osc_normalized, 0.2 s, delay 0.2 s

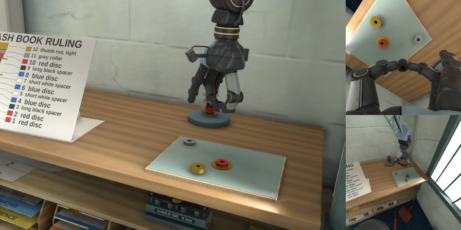R 646 -475 129, 2 3 -100, 46 89 4, 19, tips 0 -24 157, 30 99 175, 0 19 159, -30 96 176. Base. Camera -73 -927 385, 73 61 -32, 65 -76 5

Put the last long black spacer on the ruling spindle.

[0.211, 0.162, 0.112, -0.001, 0.001, 0.082, 0.94, 0.000, 0.000, 0.000, 0.000, 0.000, 0.000, 0.000, 0.000, 0.000, 0.000, 0.000, 0.000, 0.000, 0.000, 0.000]
